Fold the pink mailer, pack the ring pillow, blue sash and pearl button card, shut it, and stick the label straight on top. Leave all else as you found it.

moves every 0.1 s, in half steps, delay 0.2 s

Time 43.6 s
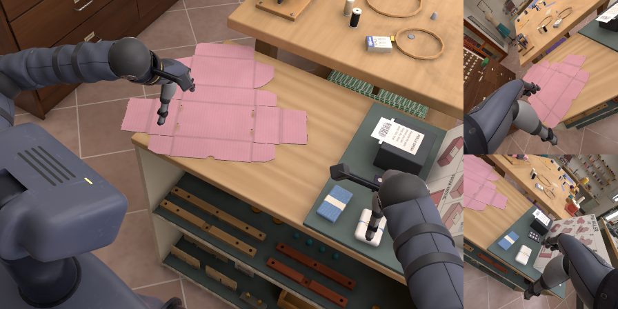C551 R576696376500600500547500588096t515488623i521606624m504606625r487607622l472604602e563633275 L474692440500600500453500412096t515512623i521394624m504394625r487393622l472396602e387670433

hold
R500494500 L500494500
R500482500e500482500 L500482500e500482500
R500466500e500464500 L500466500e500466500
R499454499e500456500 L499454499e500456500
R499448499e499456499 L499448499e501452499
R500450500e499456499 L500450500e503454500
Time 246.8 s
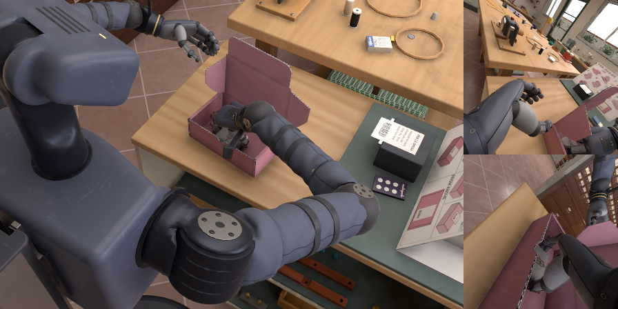C551 R506745463517595526422497562075t516502624i524591625m507592625r490543556l478542551e560688371 L488715510563539433430492429051t515486624i521420626m504419626r488419622l473417609e392667469

Rt500492500r500499504l500499503
Rr500498507l501498506
hold
Rr500500504l500500503
Rr500500502l500500502
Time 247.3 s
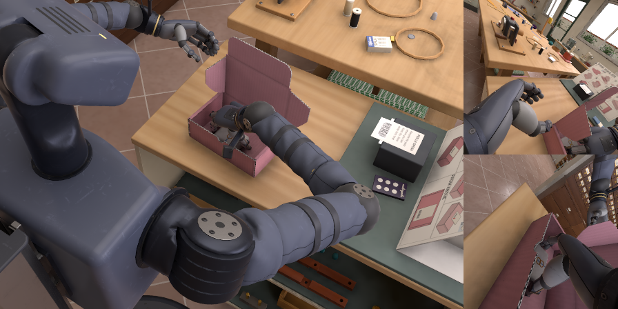C551 R506745463517595526422497562095t515492624i524602625m507601625r490541561l478540555e560688371 L488715510563539433430492429051t515486624i521420626m504419626r488419622l473417609e392667469

Rr500500502l500500502
hold
Rr500500502
R500494497
R499462496
R496428493
R492416483
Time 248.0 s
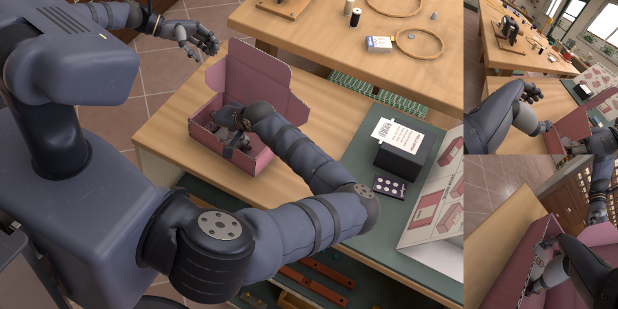C551 R506744463517595526422497562095t515492624i524602625m507601625r490541566l478540559e560688371 L488715510563539433430492429051t515486624i521420626m504419626r488419622l473417609e392667469

R493422469
R493440442
R494458416e536478448
R507470404
R524478402
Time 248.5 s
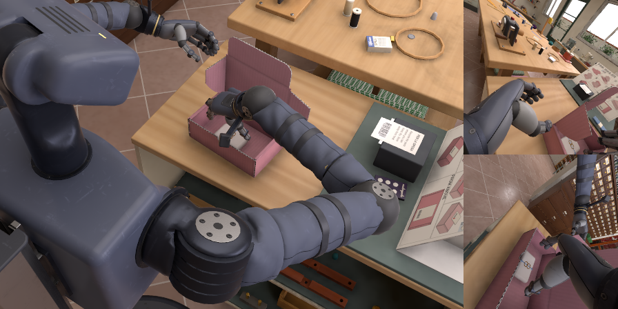C551 R504725453517595527422497562095t515492624i524602625m507601625r490541566l478540559e566680367 L487715510563539433430492429051t515486624i521420626m504419626r488419622l473417609e392667469

R554490408
R580496416
R596500421
R601500424t500504500i500495500m500495500
R609500438499498501500t500512500i500487500m500487500
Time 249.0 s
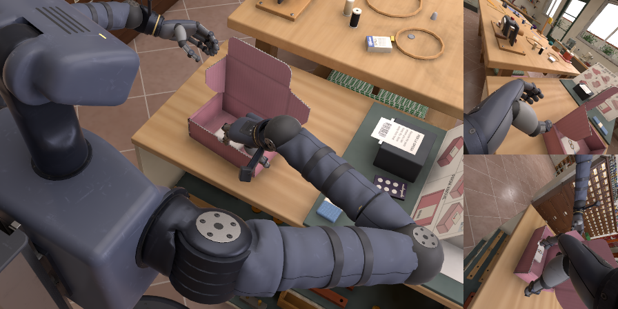C551 R520721426517595527422496562095t515492624i524602625m507601625r490541566l478540559e577672335 L488715510563539433430492429051t515486624i521420626m504419626r488419622l473417609e392667469

R615502454500496503500i500488500
R615506471501496501500t499510500i500490500m500489500
R608510482500496500500t499504500
R594518487500496500500t500504500i500498500m500498500
R583526490500496500500t501516499i499493500m500494499r500500498l501500499
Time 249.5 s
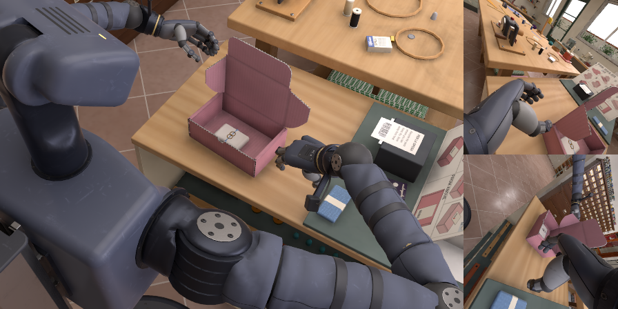C551 R547721415515595528420495560068t515505625i524588625m507587625r490541566l478540559e577665314 L488715510563539433430492429051t515486624i521420626m504419626r488419622l473417609e392667469

R577530489t500502500i500499500m500498500r500499500l501500500
R570526490500498500500t500513499i500493499m500493499r500500498l501500499e500500500
R543516493t499493500i501503500m500503501r500500501l500500501e501496501
hold
Rt500492500
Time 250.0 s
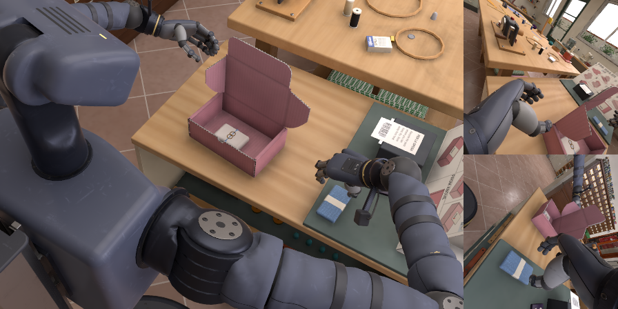C551 R568728412513595529419494558051t515516624i524581625m507581624r490540565l479539558e576665310 L488715510563540433430492429051t515486624i521420626m504419626r488419622l473417609e392667469

hold
R500506500
R501534499
R501562499499502499500
R501558499
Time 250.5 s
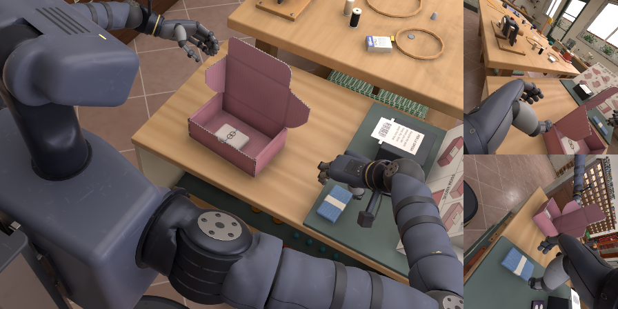C551 R569729412514595528419495558062t515508624i524586626m507585626r490540566l479539559e576665310 L488715510563539433430492429051t515486624i521420626m504419626r488419622l473417609e392667469

R500540500
R501530499
R499524499
R499514499
hold
